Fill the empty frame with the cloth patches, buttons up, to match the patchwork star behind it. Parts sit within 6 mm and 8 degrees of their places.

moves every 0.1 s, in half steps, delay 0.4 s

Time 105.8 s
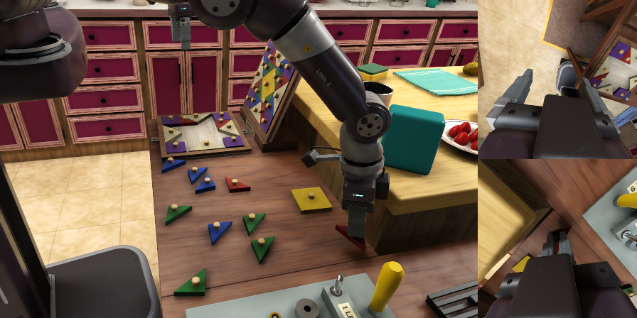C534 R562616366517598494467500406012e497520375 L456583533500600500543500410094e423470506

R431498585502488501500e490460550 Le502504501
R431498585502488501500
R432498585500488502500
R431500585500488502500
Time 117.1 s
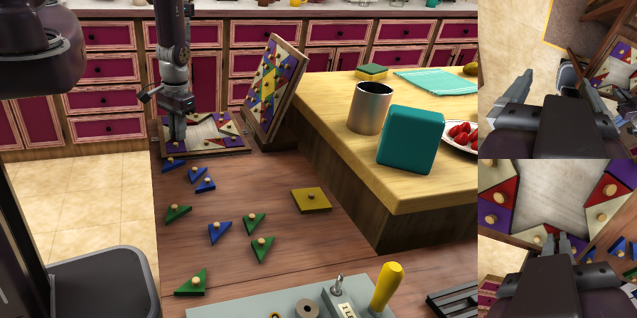C534 R465623453500600500578500437012e458498441 L456584534501600500543500410094e423471506

R500484498
R500462498
R503456487500502500500
R510470467500508500500
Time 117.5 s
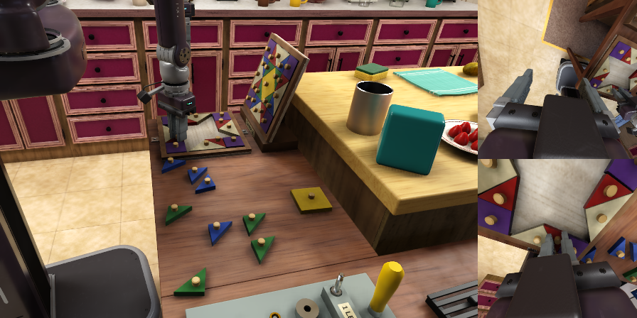C534 R465623453500600500578500437018e458498441 L456584534501600500543500410094e423471506

R520486441500514500500
R530494420500520500500e534492444 Le500500500
R535498407500524500508e531498426 Le500498500
R536498403500524500500e527500417 Le502498500
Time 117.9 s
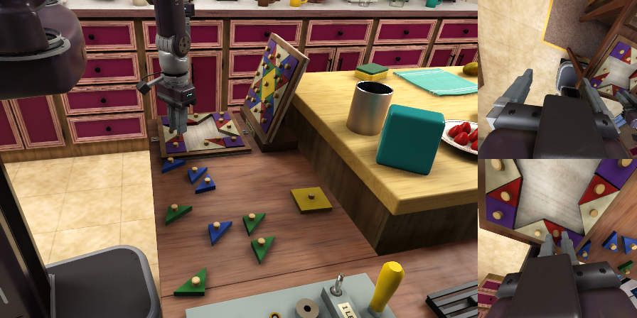C534 R466616450500600500576500435018e458491438 L455584534501600500543500410094e423471506

R534498403500524500500
R536498404500524500500
R538498404500524500500
R538498404500524500500
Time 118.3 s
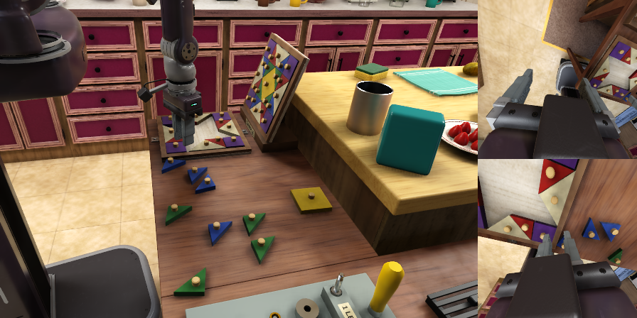C534 R473615434500600500566500425026e463490428 L456584534501600500543500410094e423471506

R538498406500524500500
R538498406498524500500
R540498404498524500500
R540498404500524500500
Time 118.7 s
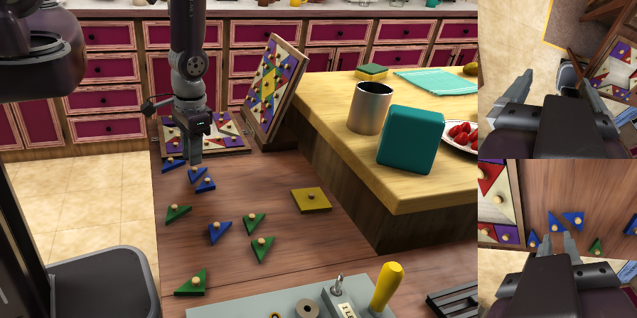C534 R481615412501600500551500414026e472489411 L456584533501600500543500410094e423471506

R539504408500524500500
R540508412500522500500
R535508423500518500500
R527506442500514498500
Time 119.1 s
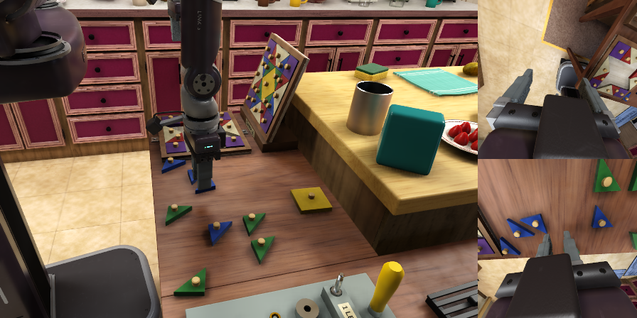C534 R488615391500600500535500406026e479490392 L456583533501600500543500410094e423471506

R518504465500510498500
R509500485
hold
R500498500
